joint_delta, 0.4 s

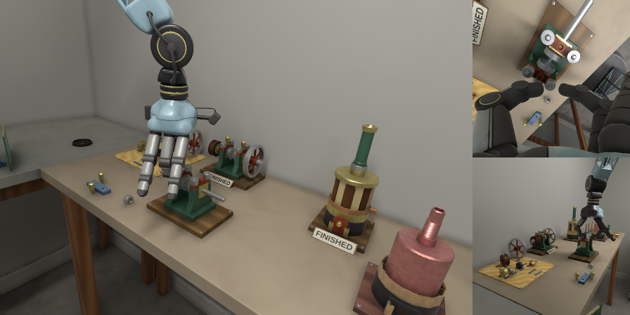R joints -29 35 -51 127 51 38 101, 560 -111 978, 4 1 -100, -94 -34 -4, 24, tips 0 -25 158, 30 124 158, 0 22 160, -30 122 159. Torso joints 567. Base. Camera 68 -464 1253, 87 35 -36, 40 -91 9

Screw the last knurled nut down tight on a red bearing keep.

R552482586482365466147494t500504500i500500500m500496500r500502497 B500500500
